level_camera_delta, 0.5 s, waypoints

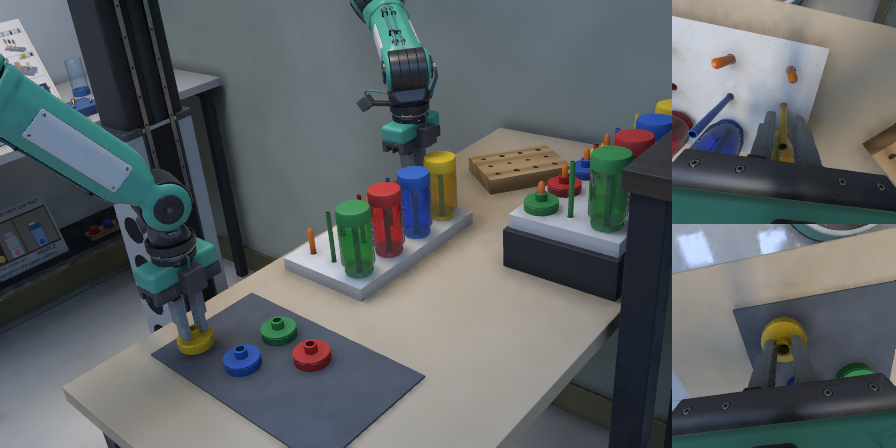R -280 587 853, 0 100 0, 69 0 73, 18. L 85 544 1195, 0 100 0, 69 0 73, 20. Base. Camera 626, -5 46 89, 99 11 0

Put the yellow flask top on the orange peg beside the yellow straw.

R529420533500500500482 L520417507500500500500 B500500500
